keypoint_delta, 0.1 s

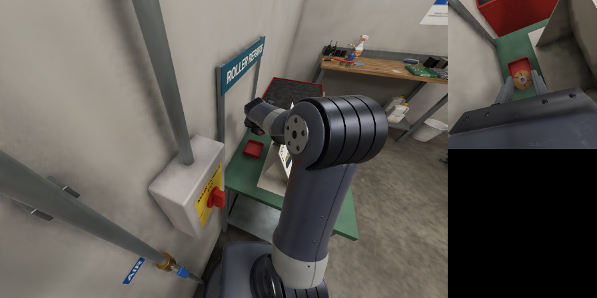R 176 467 582, 28 82 50, 89 -2 -46, 39. Base. Camera 669, 0 72 70, 100 0 0

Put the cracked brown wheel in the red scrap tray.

R500544520534499483465501519
